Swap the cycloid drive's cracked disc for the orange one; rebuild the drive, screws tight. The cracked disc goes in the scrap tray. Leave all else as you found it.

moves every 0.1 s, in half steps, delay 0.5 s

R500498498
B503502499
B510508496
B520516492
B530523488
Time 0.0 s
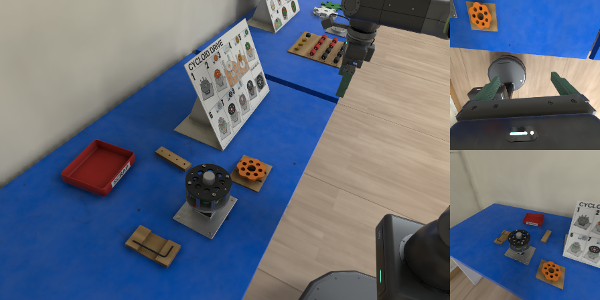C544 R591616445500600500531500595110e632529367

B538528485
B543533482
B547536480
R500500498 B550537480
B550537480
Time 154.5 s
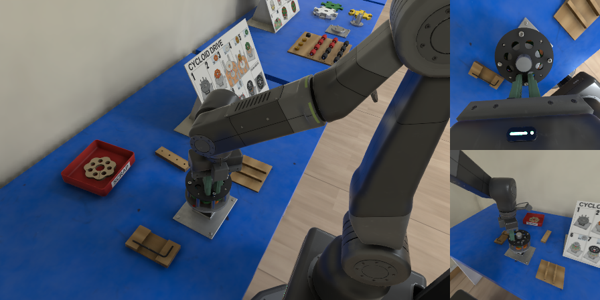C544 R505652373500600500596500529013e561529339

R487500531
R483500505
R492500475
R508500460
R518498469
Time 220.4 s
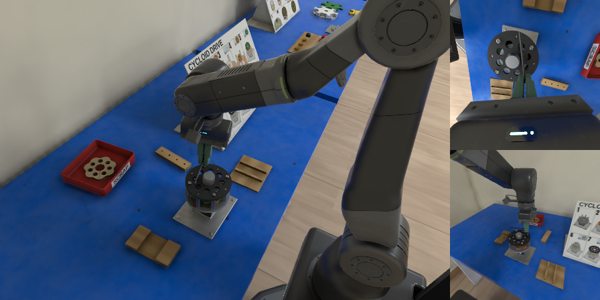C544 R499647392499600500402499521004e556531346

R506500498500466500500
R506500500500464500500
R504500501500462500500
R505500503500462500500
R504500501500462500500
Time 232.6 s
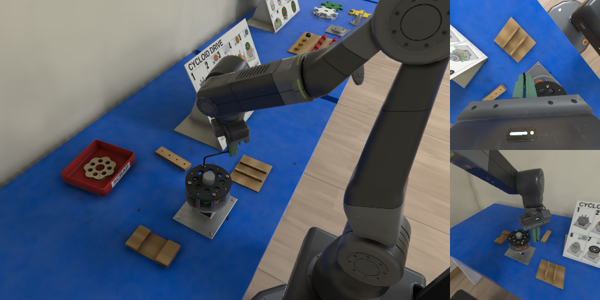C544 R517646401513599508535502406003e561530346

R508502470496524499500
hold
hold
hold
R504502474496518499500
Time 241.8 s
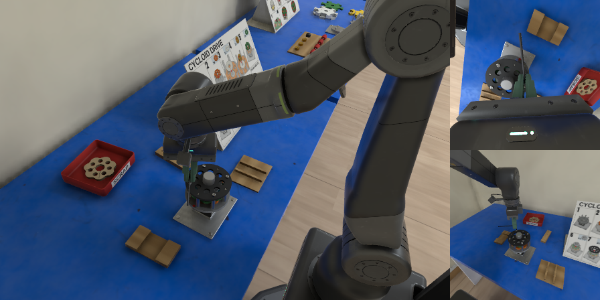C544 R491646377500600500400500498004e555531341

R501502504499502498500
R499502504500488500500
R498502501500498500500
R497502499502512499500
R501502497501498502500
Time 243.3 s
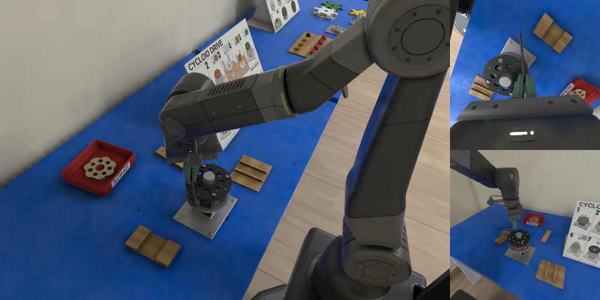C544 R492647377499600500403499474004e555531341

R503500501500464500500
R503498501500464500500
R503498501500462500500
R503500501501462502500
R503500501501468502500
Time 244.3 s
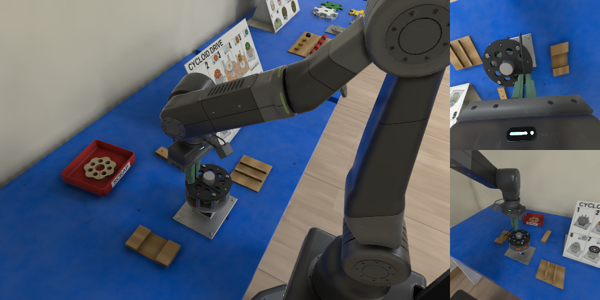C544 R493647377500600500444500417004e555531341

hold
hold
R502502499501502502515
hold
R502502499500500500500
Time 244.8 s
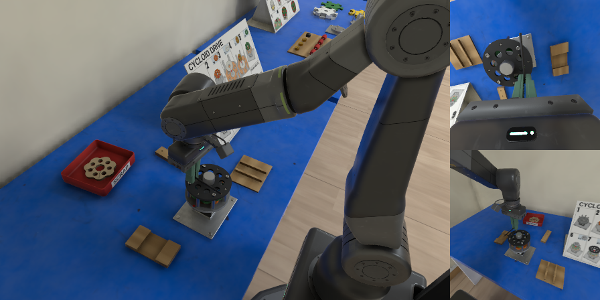C544 R492647377500600500441500419004e555531341

hold
R500500500
hold
R505498496503500501500
R512498492504500505500
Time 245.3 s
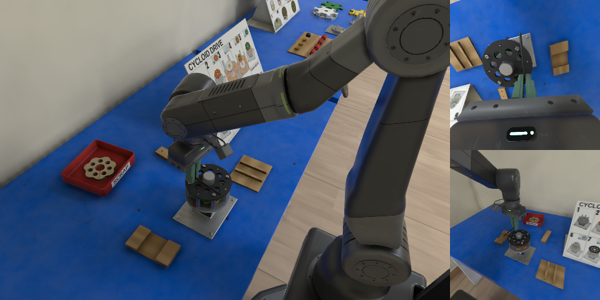C544 R493647377500600500440500420007e555531341

R527496479504500507500
R547496464504500505500
R556498457
R553500461496500495500
R541506470493500492500
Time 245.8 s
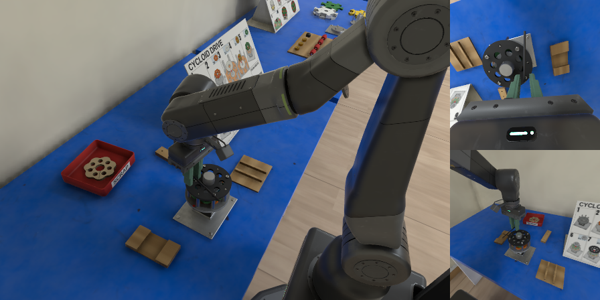C544 R493647377499600501440500420019e555531341

R522514485
R508514493
R503506497499500498500
hold
hold
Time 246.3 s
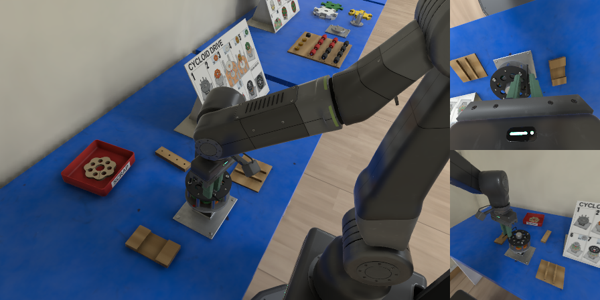C544 R505647368498600501440500420019e568528336

R500500500500500500482
hold
hold
hold
hold
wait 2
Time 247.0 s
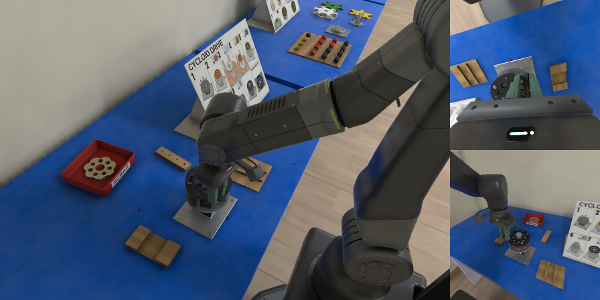C544 R507649366500600500440500420019e568528336

hold
R500494500494500494500
R500488500490500487500
R499488503489500485500
R498488501490502487500
R496492495493510492500
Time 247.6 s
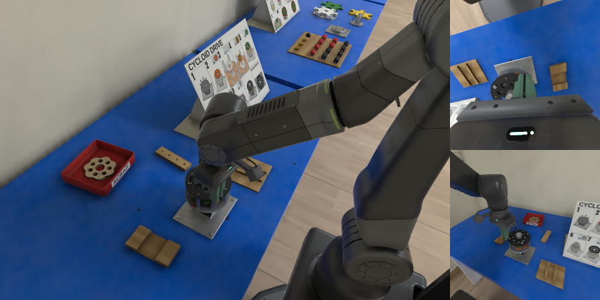C544 R507649366500600500440500420003e568528336

R491498490497520497500
R481500481500540500500
R471500475500558500500
R463500474501568502500
R456500478499572503500
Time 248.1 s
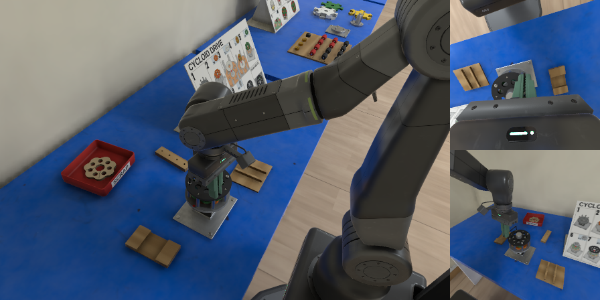C544 R507647366511599491438500421003e563529338

R452500486499574503500
R450500493501574502500
R450500501501574502500
R450500507501576502500
R450500516501576502500
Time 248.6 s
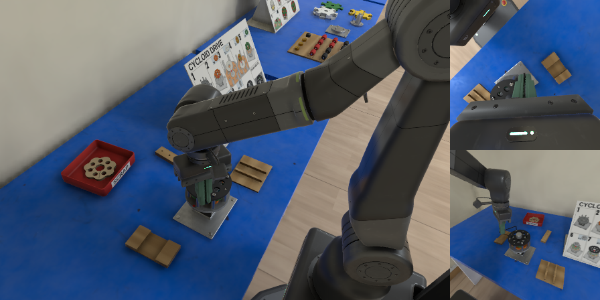C544 R499647361506599487408501460003e560529337

R453500523501574502500
R455500531501576502500
R459500536501576502500
R467500542501576502500
R471500547501576502500
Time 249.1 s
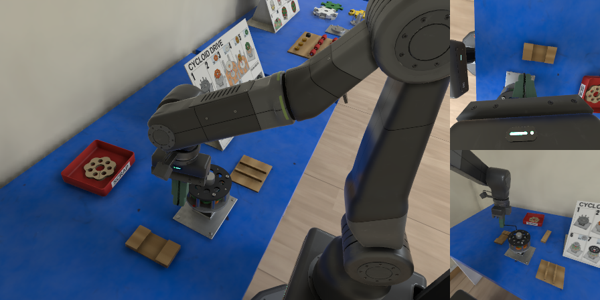C544 R486647360496599486404501529003e555531338

R479500553503576501500
R486500555503576501500
R494500556503576501500
R501500558503576501500
R512500559503576501500
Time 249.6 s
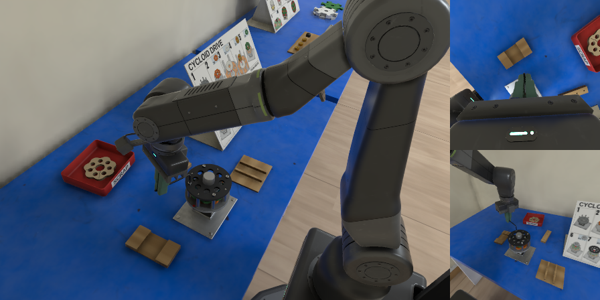C544 R475647368488599491447501585003e549533340

R520500557503576501500
R529500554502578499500
R537500551502578499500
R544500547504578499500
R550500539503578497500
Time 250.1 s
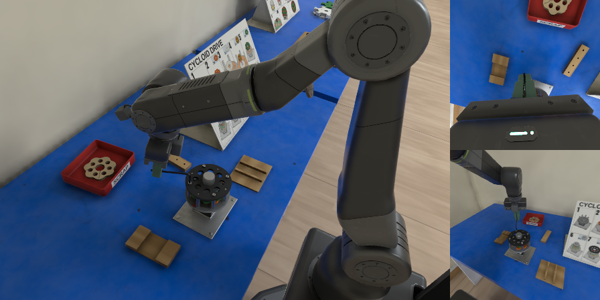C544 R472647381485599501515501599003e546534343

R556500533501578497500
R562500525501578497500
R565500515501578496500
R567500506501576496500
R565500499499574496500
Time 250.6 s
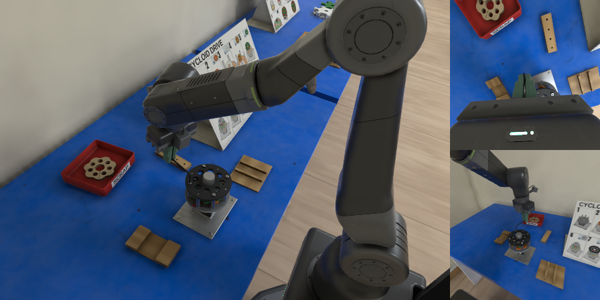C544 R478647393489599511576501565003e547534346

R560500492499568496500
R549500489498550494500
R538500488498532494500
R527500492498518494500
R520500492
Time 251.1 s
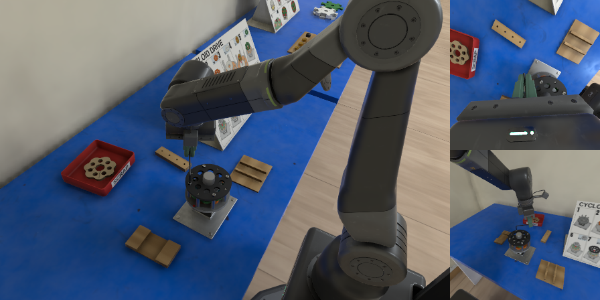C544 R491647398498599515600502499003e551533346

hold
hold
R526500488499518496500
R533500485499530496500
R529500485497522497500
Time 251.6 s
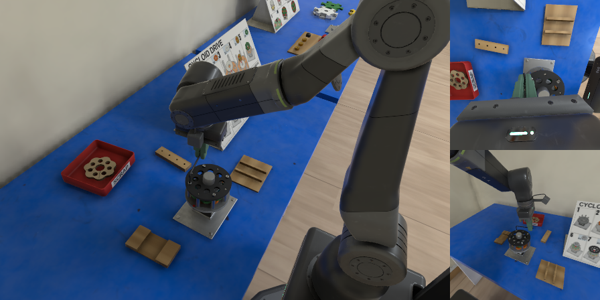C544 R497647397503599515595502468003e554532345

hold
hold
R516500491
R518500490498504494500
R525500486498518494500
R529500480499530496500
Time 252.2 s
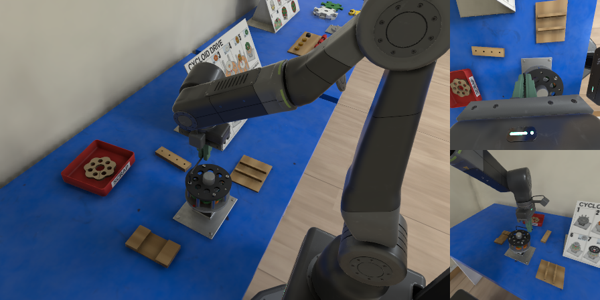C544 R499647396504599515590503456003e556531344

R526500482497522497500
hold
hold
R524500482498518494500
R528500476498530494500
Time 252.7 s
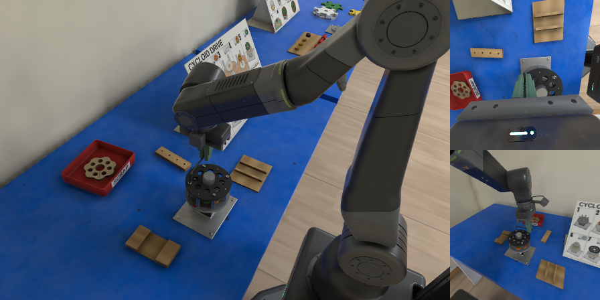C544 R500647396505599514587502451003e556531344

R525500480497522497500
hold
hold
R521500481496504493500
hold
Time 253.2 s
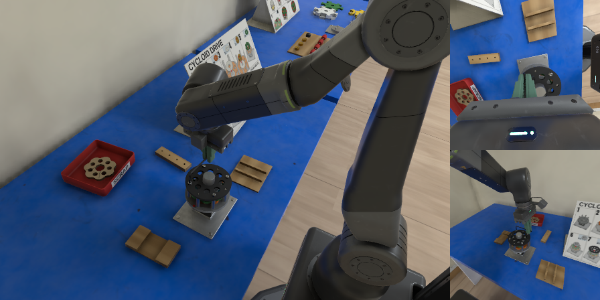C544 R502647395507599513580502440003e557531344

R520500483496502493514
R517500486496498493500
R512500490496490493500
R495498504497478497500
R485500511497470497500
R483500512499474498500
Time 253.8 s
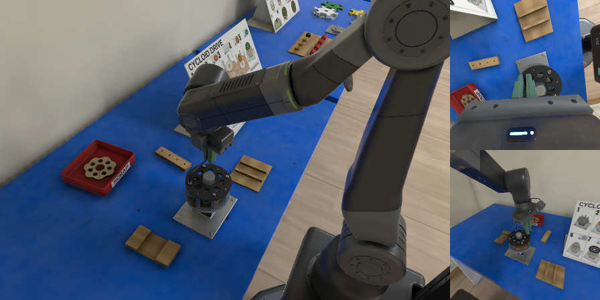C544 R503647394507599513575504434005e558530343

R486500509499482498500
R492498496496490501500
R491500484491498505500
R486500469482500510500
R480500456475500514500
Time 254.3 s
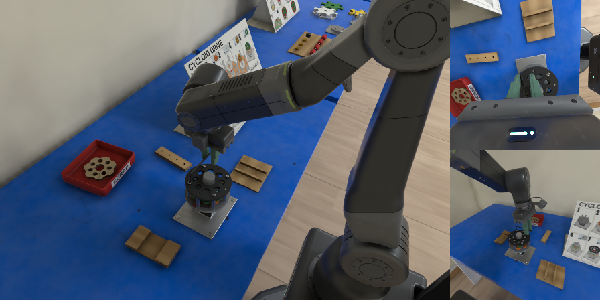C544 R502646394507599513585501447019e556531344

R476500449473500515500
R476502449476500512500
R482502462484500509500
R488502476489500505500
R496500489
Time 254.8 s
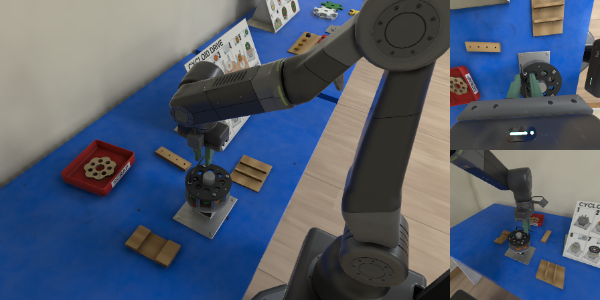C544 R498647392503600506589500454019e555531345

hold
hold
R502500499500500500482
hold
hold
